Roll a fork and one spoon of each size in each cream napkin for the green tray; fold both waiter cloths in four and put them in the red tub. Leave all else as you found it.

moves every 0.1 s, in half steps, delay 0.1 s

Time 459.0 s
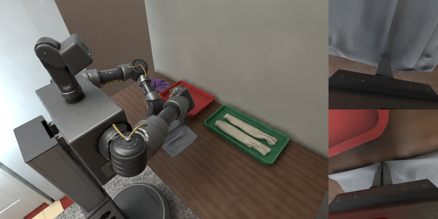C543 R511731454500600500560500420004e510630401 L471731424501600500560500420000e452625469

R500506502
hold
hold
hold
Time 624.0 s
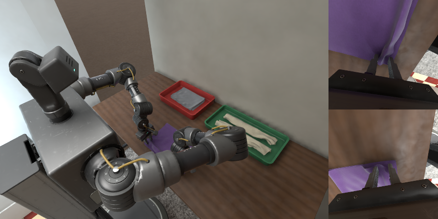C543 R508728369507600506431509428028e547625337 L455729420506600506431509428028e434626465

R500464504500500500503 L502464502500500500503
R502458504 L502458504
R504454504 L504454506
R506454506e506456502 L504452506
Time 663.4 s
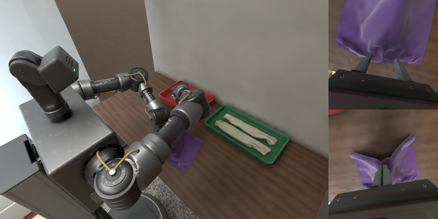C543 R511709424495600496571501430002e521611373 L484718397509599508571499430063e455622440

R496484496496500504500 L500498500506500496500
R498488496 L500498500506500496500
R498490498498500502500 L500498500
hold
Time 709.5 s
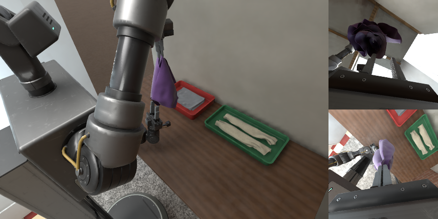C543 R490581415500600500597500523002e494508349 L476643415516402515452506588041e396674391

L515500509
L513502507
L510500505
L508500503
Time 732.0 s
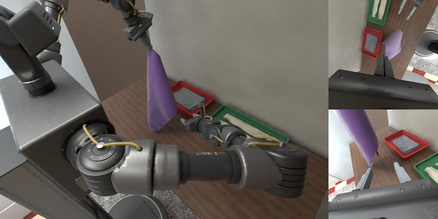C543 R517662405466550580592500540060e557594298 L477582440531594517434534433002e399512453

hold
hold
hold
hold
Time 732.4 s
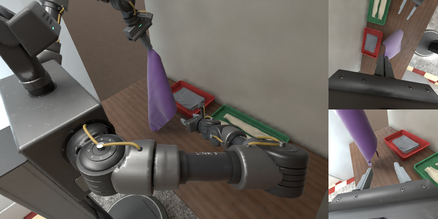C543 R517662405466550580592500540060e557594298 L477582440531594517434534433002e399512453

hold
hold
hold
hold
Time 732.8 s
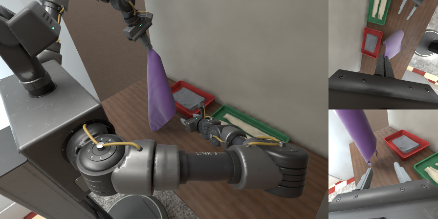C543 R517662405466550580592500540060e557594298 L477582440531594517434534433002e399512453

hold
hold
hold
hold
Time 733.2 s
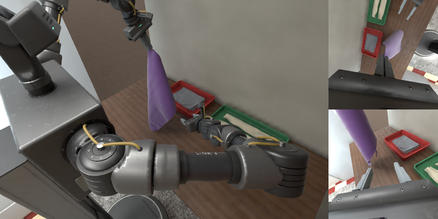C543 R517662405466550580592500540060e557594298 L477582440531594517434534433002e399512453

hold
hold
hold
hold
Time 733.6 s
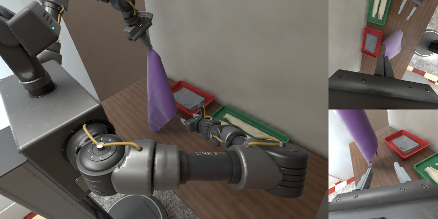C543 R517662405466550580592500540060e557594298 L477582440531594517434534433002e399512453

hold
hold
hold
hold
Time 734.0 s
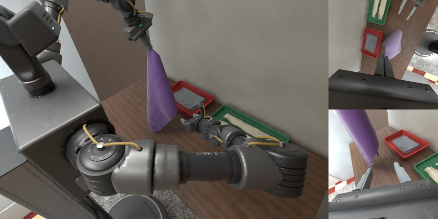C543 R517662405466550580592500540060e557594298 L477582440531594517434534433002e399512453

hold
hold
hold
hold
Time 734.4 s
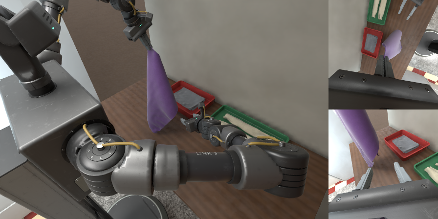C543 R517662405466550580592500540060e557594298 L477582440531594517434534433002e399512453

R498500498 L498500498500496500500
R498500498500500502500 L496500498498488500500
R496500496502498502500 L494500496494480500500e499490488
R494500494 L494498496490472499500e495484482
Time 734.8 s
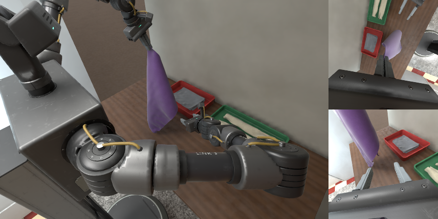C543 R517662405466550580592500540060e557594298 L477582440531594518435534432002e400512452

R493500492502496502500 L492498497490466499500
R491500493502496502500 L490498495488464499500
R494500494504496502500 L490500495488462499500
R492500495 L490500497488462499500
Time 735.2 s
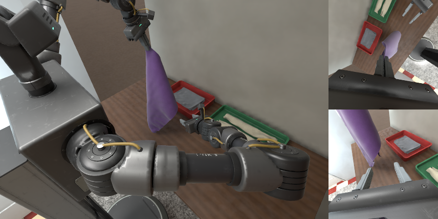C543 R516662403463548580591501541060e557595297 L476582439527595517451529418002e399510450

R494500494504498502500 L492500497488462499500
R492500495504496502500 L490500495488462499500e500498496
R493500492 L490500495488460499500e495490490
R491500493502496502500 L490500495488462499500e491484485
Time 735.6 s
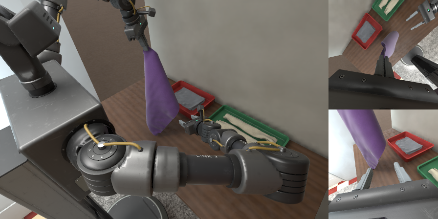C543 R514662402462546580590501543060e557596296 L474582438524596516473522406002e400511450

R491498493502496502500 L490498495488462499500e493490490
R491500493 L490498495488462499500e494498498
R493500492504498502500 L490500497488462499500e496504504
R494500494504498502500 L490500499488462499500e498504506
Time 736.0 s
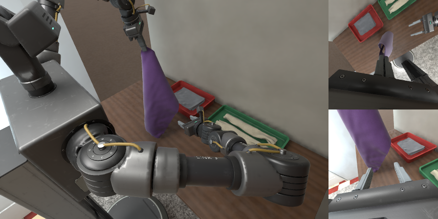C543 R513662401459544580589501545060e556596295 L472582437521597514498515401002e398509448

R494500494504496502500 L492500497488462499500
R492498495 L492498495490462499500
R491500493502496502500 L494500494492462499500
R491500493502496502500 L494500494494462498500e499492490
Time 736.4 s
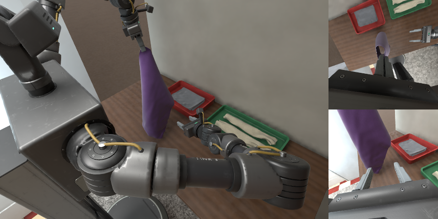C543 R511662400457542580588500547060e556597294 L470582437518598511522507403002e398510450

R493500492504494502500 L494500494494460500500e499484482
R493500492504494502500 L494498494494460500500
R493500492 L494498494492460501500
R491500493502496502500 L496500496492462501500
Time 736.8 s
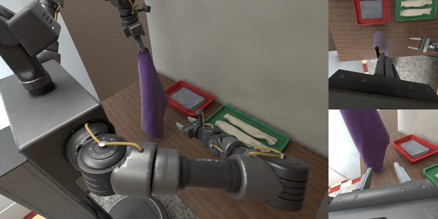C543 R510662399454540579587500550060e556598293 L469582436516598512546503411002e398508447

R492500495502496502500 L496500496494460500500
R492500495502494502500 L496500496494460500500e506498494
R493500492502494502500 L494500494494460500500
R493500490504494502500 L494500494494462500500e497492490
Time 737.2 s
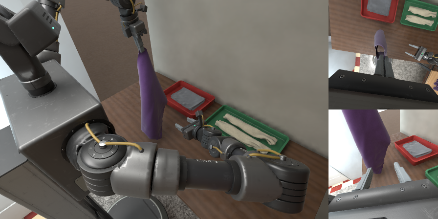C543 R509662398452538579585501552060e556599292 L468582435513599511567500426002e400508447

R493500492504496502500 L494500494494462500500e497488484
R491500493502496502500 L496498494494462500500
R491498493502496502500 L496498494494460498500
R491500493502496502500 L494500496494460500500
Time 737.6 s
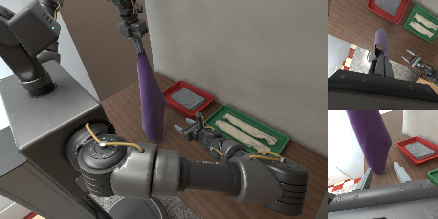C543 R507662396449536578584500555060e556600292 L467582434510599510584497445002e399507445

R492500495504496502500 L494502498494460500500
R492500495504494502500 L496500496494462500500
R492500495502494502500 L498498496494462498500
R492500495502494502500 L496498496496460498500e500500500
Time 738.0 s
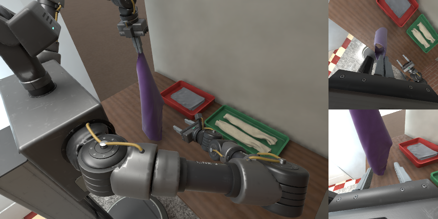C543 R506662395446534577582500557060e556600291 L467582433508599508595495468002e400507446

R488500495502494504500 L496500496496460500500e497494492
R488500495504494504500 L496500496496460500500e495488484
R488498495 L496500498496460500500
R492498495502494502500 L498498498496460498500
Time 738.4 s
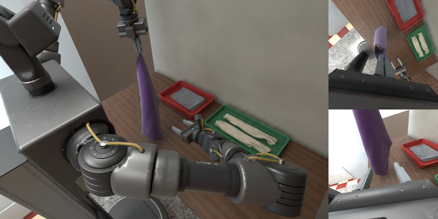C543 R504662394442532575580501561060e555601291 L466582433506600507600495494002e400507445

R490500495502494502500 L498500498496460498500
R490500495502494502500 L498500498496460498500
R490500497502494502500 L496500498496460500500
R490500495502494502500 L496500496496460500500e500500500
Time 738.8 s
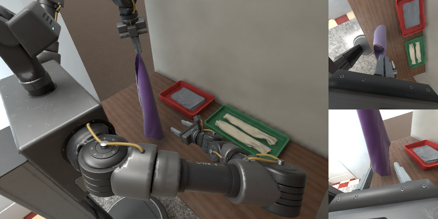C543 R502662393440530574577501563060e555602291 L466582432505600506598494520002e400507445

R490500495504494502500 L496500496498460500500
R489500493504494502500 L498500496498462498500e496494494
R490500495504494504500 L498498496498462498500e493490490
R490500497 L498498498496464498500
